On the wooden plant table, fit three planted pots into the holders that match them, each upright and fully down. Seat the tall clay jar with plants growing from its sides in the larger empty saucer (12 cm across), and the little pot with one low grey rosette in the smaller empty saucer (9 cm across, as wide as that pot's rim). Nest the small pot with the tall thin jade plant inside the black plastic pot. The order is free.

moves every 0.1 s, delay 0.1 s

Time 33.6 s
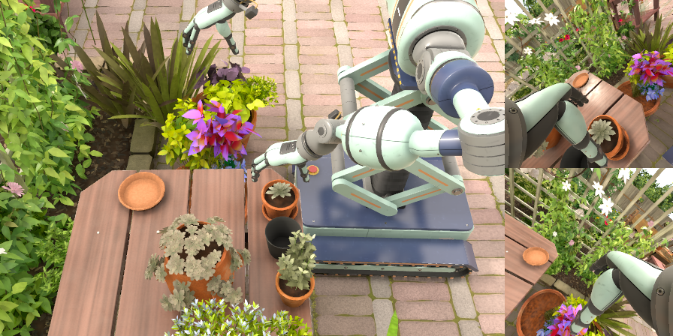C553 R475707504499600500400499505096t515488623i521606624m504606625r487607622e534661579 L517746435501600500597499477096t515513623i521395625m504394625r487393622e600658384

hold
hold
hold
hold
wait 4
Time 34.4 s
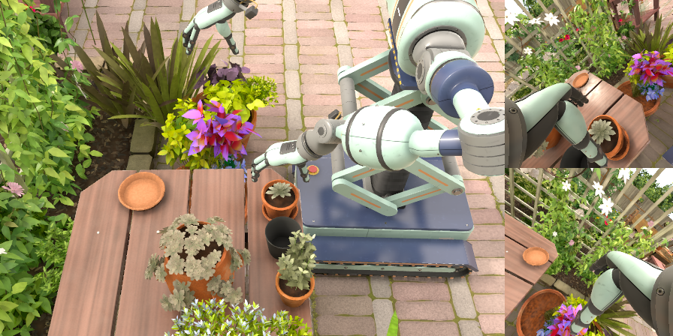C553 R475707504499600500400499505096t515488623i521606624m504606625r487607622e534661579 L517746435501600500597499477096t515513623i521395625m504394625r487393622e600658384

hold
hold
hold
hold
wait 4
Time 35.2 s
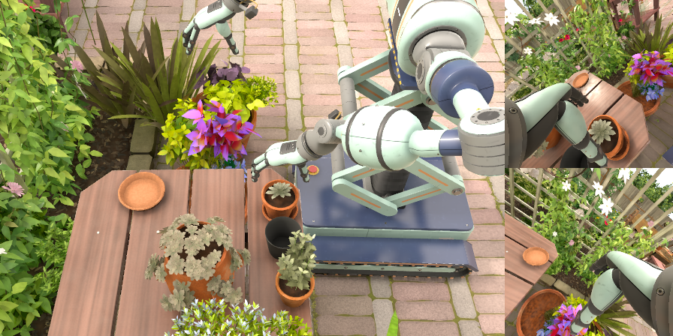C553 R475707504499600500400499505096t515488623i521606624m504606625r487607622e534661579 L517746435501600500597499477096t515513623i521395625m504394625r487393622e600658384

hold
hold
hold
hold
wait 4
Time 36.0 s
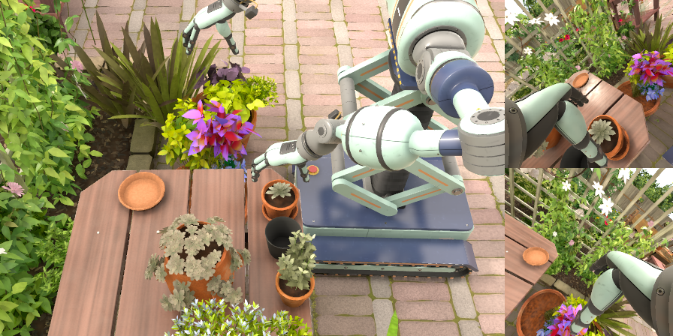C553 R475707504499600500400499505096t515488623i521606624m504606625r487607622e534661579 L517746435501600500597499477096t515513623i521395625m504394625r487393622e600658384

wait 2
Lt500501500i500497499m500499500
Lt500507497i500490495m500495497r500498499
Lt500514492i500484491m500486492r500492495
Lt502519487i500481487m500484489r500485490
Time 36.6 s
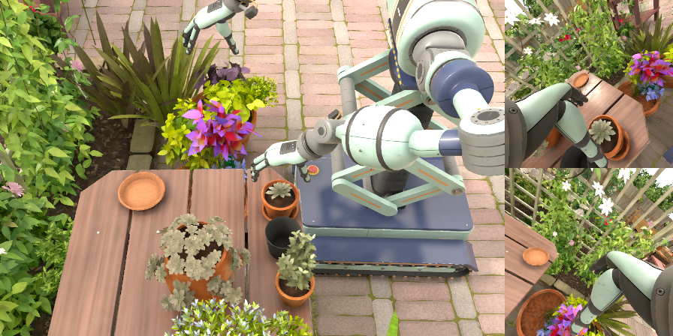C553 R475707504499600500400499505096t515488623i521606624m504606625r487607622e534661579 L517746435501600500597499477096t515517621i521391623m504391624r487392621e600658384

Lt501516487i500482485m500485488r500483488
Lt502511491m500491492
Lt499505495m500492493r500492494
Lr500494495
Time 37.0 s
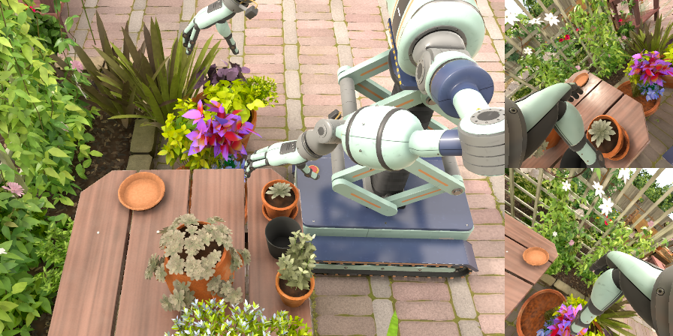C553 R475707504499600500400499505096t515488623i521606624m504606625r487607622e534661579 L517746435501600500597499477096t516536607i521371607m504373610r487373608e600658384

hold
L502498498501498501500
L501497497501496502500
L500493494503493504500
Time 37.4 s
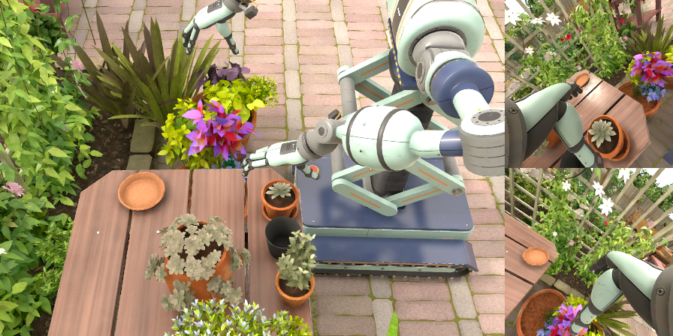C553 R475707504499600500400499505096t515488623i521606624m504606625r487607622e534661579 L517746434499600501598501480096t515537606i521371607m504370608r487369605e601659383

L499490490504489506500
L498487488505486507500
L497487488506484508500
L496487487506484508500
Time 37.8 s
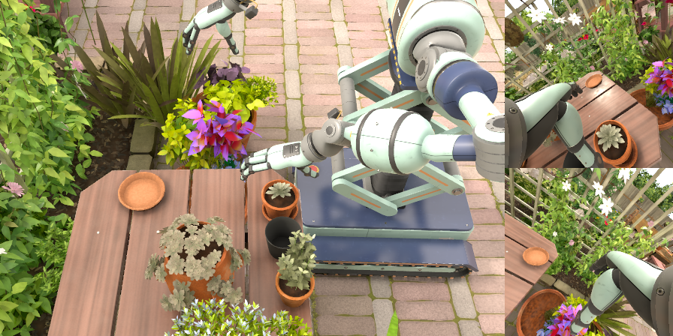C553 R475707504499600500400499505096t515488623i521606624m504606625r487607622e534661579 L515741430489599508599511500096t515537606i521371607m504370608r487369605e608661382

L496486487506484508500
L496486487506484508500
L496486488506484508500
L496487488506484508500
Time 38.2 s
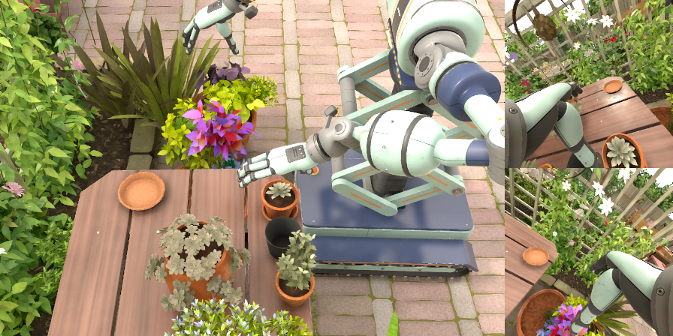C553 R475707504499600500400499505096t515488623i521606624m504606625r487607622e534661579 L511735425475596513594521525096t515537606i521371607m504370608r487369605e613664381

L496487488506484508500
L496489487506484508500
L495490487506484508500
L495491487506484508500
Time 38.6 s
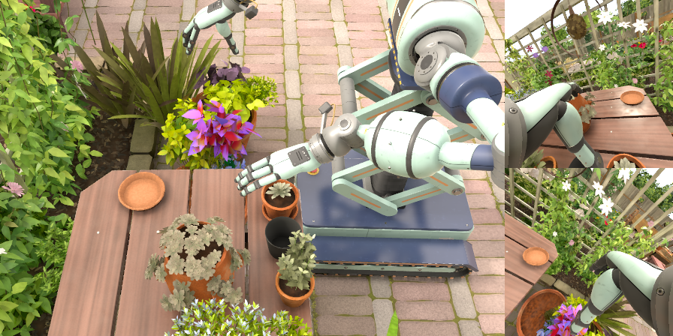C553 R475707504499600500400499505096t515488623i521606624m504606625r487607622e534661579 L508730420461591515582528550096t515537606i521371607m504370608r487369605e615667380

L495493486506484507500
L494494486506484508500
L494496485506484508500
L493498485506484508500
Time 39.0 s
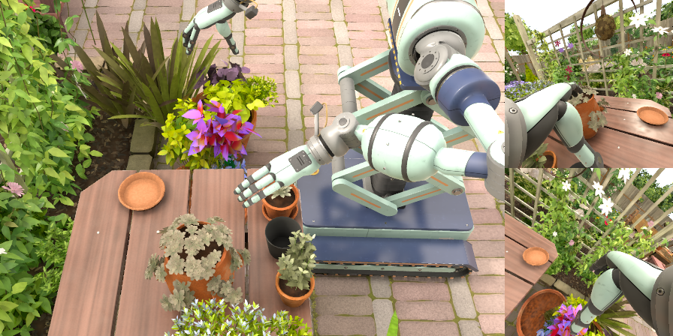C553 R475707504499600500400499505096t515488623i521606624m504606625r487607622e534661579 L505727415449585513567530568096t515537606i521371607m504370608r487369605e614671379

L493499484506484508500
L493500484506484508500
L493500484506484508500
L492500485506484508500
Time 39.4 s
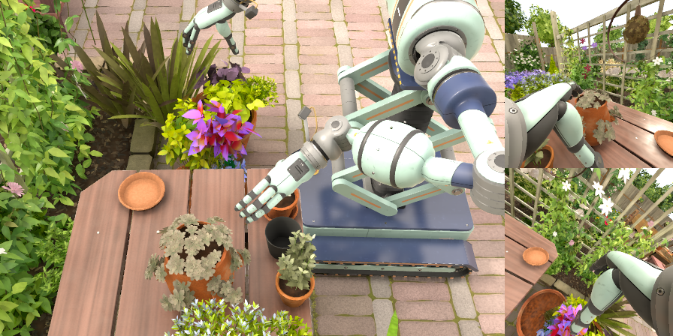C553 R475707504499600500400499505096t515488623i521606624m504606625r487607622e534661579 L500727407436577506542528586096t515537606i521371607m504370608r487369605e608679377

L492500485506483508500
L492500484506483508500
L492500484506484508500
L492500485506484508500
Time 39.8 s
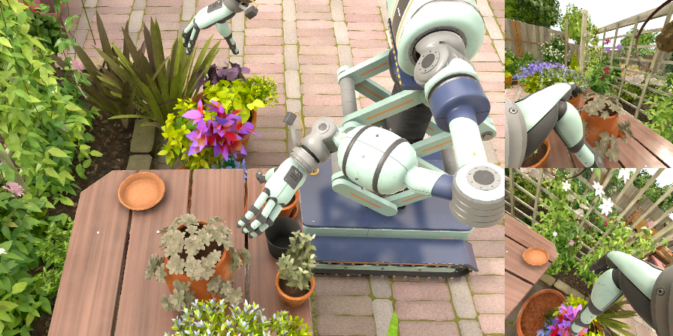C553 R475707504499600500400499505096t515488623i521606624m504606625r487607622e534661579 L495727400427569496516522596096t515537606i521371607m504370608r487369605e602688377

L492500485506484508500
L492500484506484508500
L492500484506484508500
L492500486506484507500
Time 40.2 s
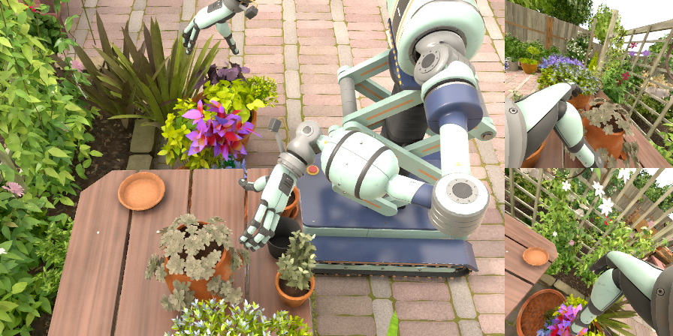C553 R475707504499600500400499505096t515488623i521606624m504606625r487607622e534661579 L491727393422561485491513599096t515537606i521371607m504370608r487369605e594697378

L492500487506485507500
L494500489505488506500
L497500492503492504500
L499499495501495503500
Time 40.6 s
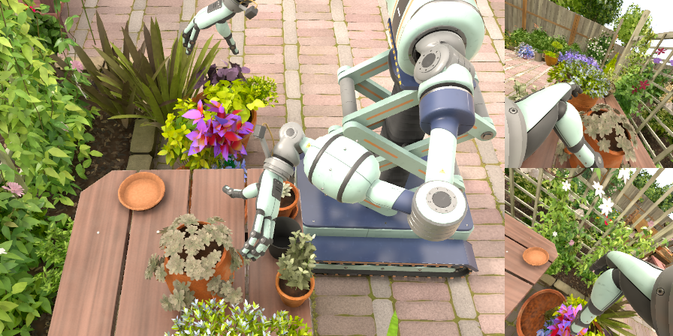C553 R475707504499600500400499505096t515488623i521606624m504606625r487607622e534661579 L488727389421557476473505596096t515537606i521371607m504370608r487369605e589703380

hold
hold
hold
L499503499
L496509498
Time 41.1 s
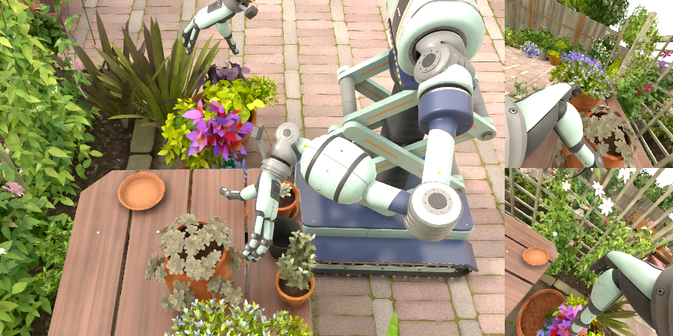C553 R475707504499600500400499505096t515488623i521606624m504606625r487607622e534661579 L487727388421555473470504595096t515537606i521371607m504370608r487369605e588705380

L492516496501501500500
L489521495
L486521495
L486518495
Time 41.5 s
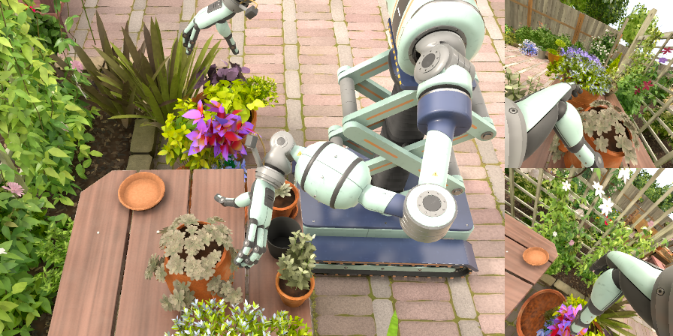C553 R475707504499600500400499505096t515488623i521606624m504606625r487607622e534661579 L483733386421556475471503596096t515537606i521371607m504370608r487369605e586708381

L488512495500500499500
L491507496
L496502498
hold
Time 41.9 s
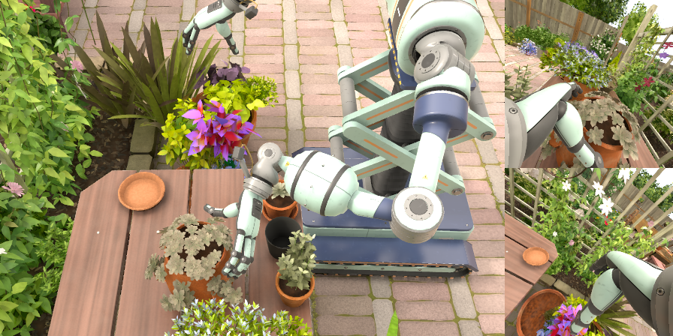C553 R475707504499600500400499505096t515488623i521606624m504606625r487607622e534661579 L477740384422557475471503596096t515537606i521371607m504370608r487369605e582713384

hold
Lt500498502i500501502m500501502r500502502
Lt500495505i500505505m500505505r500506505
hold
Lt500496504i500506505m500505504r500506505
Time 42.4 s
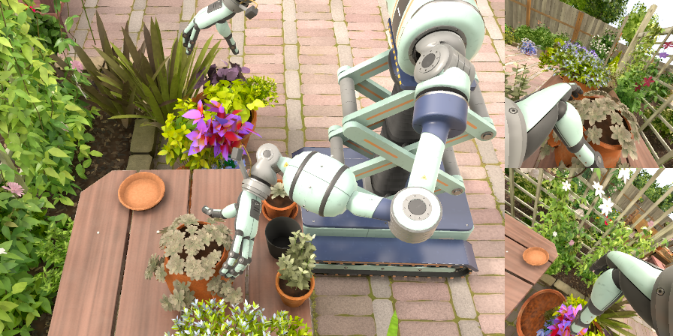C553 R475707504499600500400499505096t515488623i521606624m504606625r487607622e534661579 L477740385421556475471503596096t515533610i521374611m504374612r487374609e582713384

Lt500497502i500506504m500505504r500505504
Lt500497502i500506504m500505504r500505504
Lt500497502i500505504m500505504r500506504
Lt500497502i500504503m500505504r500506504
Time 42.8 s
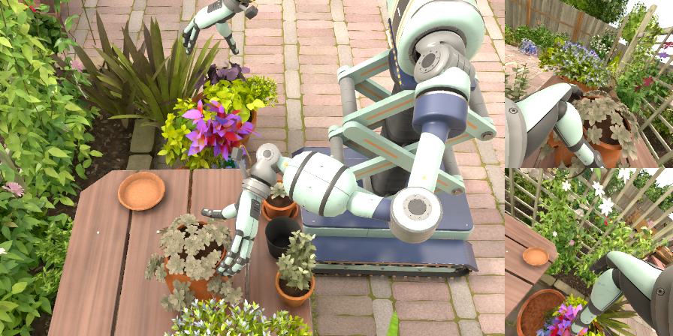C553 R475707504499600500400499505096t515488623i521606624m504606625r487607622e534661579 L477740385421556475471503596096t515529613i521381616m504379616r487380614e582713384

Lt500497502i500504503m500505503r500505504
Lt500497502i500506504m500505504r500505503
Lt500496502i500501500m500505503r500505503
Lt500496502m500505503r500506503
